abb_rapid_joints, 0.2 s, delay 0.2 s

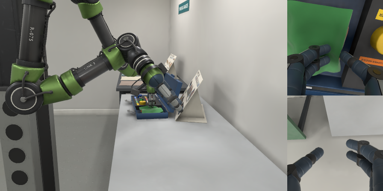R joints -15 -19 139 -49 -88 -78, 453 -232 1134, 64 -1 -77, -6 100 -6, 39, tips 0 -29 146, 12 27 147, -12 27 147. L joints 51 25 52 -38 -57 -111, 392 691 871, 0 0 -100, -24 97 0, 15, tips 0 17 146, 12 -16 147, -12 -16 147. Torso joints 789. Base. Camera 355 -984 1351, -1 97 -24, 100 1 1
T_ROB_R: MoveAbsJ [-14.9,-18.9,138.6,-49.5,-88.3,-77.6], vmax, fine, tool0;
T_ROB_R: g_MoveTo 39.4;
T_ROB_R: Set_thumb [0.0,-29.2,145.8];
T_ROB_R: Set_index [11.5,27.5,146.7];
T_ROB_R: Set_middle [-11.5,27.2,147.1];
T_ROB_L: MoveAbsJ [50.6,24.8,52.4,-38.1,-57.0,-111.3], vmax, fine, tool0;
T_ROB_L: g_MoveTo 15.3;
T_ROB_L: Set_thumb [0.0,16.7,145.7];
T_ROB_L: Set_index [11.5,-15.9,146.9];
T_ROB_L: Set_middle [-11.5,-15.7,146.9];
Set_torso [789.2];
Set_base [0.0,0.0,0.0];

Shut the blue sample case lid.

T_ROB_R: MoveAbsJ [-14.8,-18.9,138.6,-49.4,-88.2,-77.7], vmax, fine, tool0;
T_ROB_R: g_MoveTo 39.6;
T_ROB_R: Set_thumb [0.0,-29.4,145.7];
T_ROB_R: Set_index [11.5,27.1,146.7];
T_ROB_R: Set_middle [-11.5,27.3,147.0];
T_ROB_L: MoveAbsJ [51.5,24.2,60.1,-35.4,-62.1,-117.0], vmax, fine, tool0;
T_ROB_L: g_MoveTo 15.0;
T_ROB_L: Set_thumb [0.0,16.4,145.6];
T_ROB_L: Set_index [11.5,-15.7,146.9];
T_ROB_L: Set_middle [-11.5,-15.5,147.0];
Set_base [0.0,0.1,0.0];
